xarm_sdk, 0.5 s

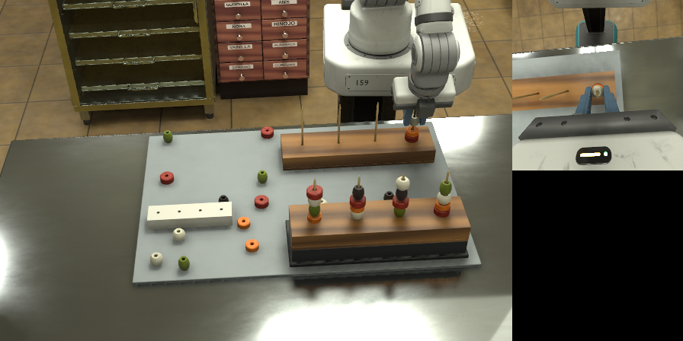R 413 47 998, -37 -4 -93, -9 100 0, 21. Camera 1651 -162 1930, -75 -7 -65, -6 100 -4
arm.set_servo_cartesian([413.5, 47.1, 997.6, -180.0, -22.0, -174.6])
arm.set_gripper_position(160)

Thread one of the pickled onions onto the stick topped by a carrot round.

arm.set_servo_cartesian([413.4, 46.7, 981.9, -179.9, -21.9, -174.6])
arm.set_gripper_position(142)
